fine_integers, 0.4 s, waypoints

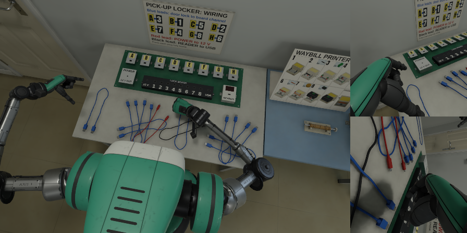R 498 -53 62, 62 -2 -79, 1 100 -1, 17, tips 15 24 124, 15 70 125, 6 43 75, -10 40 66, -21 39 60. L 425 431 215, 4 -50 -87, -99 9 -10, 72, tips 15 12 123, 15 -106 124, 6 -44 74, -10 -40 66, -21 -39 60. Base. Camera 98 -89 1061, 31 6 -95, 17 -98 0
49818,-5332,6181,145,24786,-162,1715,1527,2443,12441,1520,6967,12534,608,4349,7464,-1011,4037,6585,-2136,3915,5961,42499,43133,21486,18397,-20673,5939,7185,1514,1229,12299,1550,-10551,12379,614,-4362,7431,-1017,-3975,6634,-2141,-3854,6031,0,0,0

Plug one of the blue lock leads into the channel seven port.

51275,-5719,1089,169,24779,-141,1732,1517,2432,12440,1554,6986,12503,597,4348,7473,-1019,4046,6551,-2058,3919,5982,42426,43097,21537,18393,-20670,5930,7179,1512,1200,12309,1572,-10567,12421,613,-4361,7421,-1026,-3961,6597,-2108,-3855,6012,9,-1,1
